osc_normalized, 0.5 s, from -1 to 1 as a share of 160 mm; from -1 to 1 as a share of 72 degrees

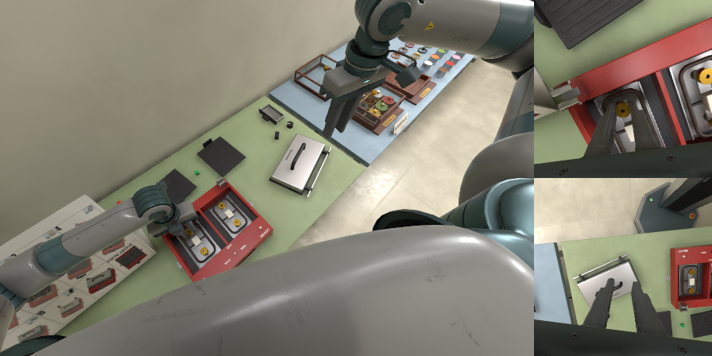R 407 -300 380, 0 0 -100, -19 98 0, 30. L 383 179 55, 0 0 -100, 18 -98 0, 23. Base. Camera 117 -22 779, 46 -15 -87, -32 -95 0

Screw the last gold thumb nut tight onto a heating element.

[0.000, 0.000, 0.000, 0.000, 0.000, 0.000, 0.53, -0.003, 0.004, -0.001, -0.002, 0.000, -0.820, 0.77, 0.000, 0.000, 0.000]
